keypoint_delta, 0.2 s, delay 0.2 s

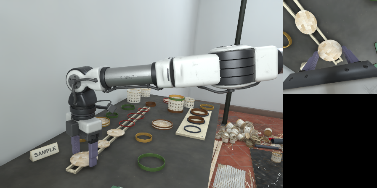R -147 338 563, 0 100 0, 72 0 -69, 76. Base. Camera 357, 1 25 97, 100 -5 0

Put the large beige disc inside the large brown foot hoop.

R524473525502499498496500504
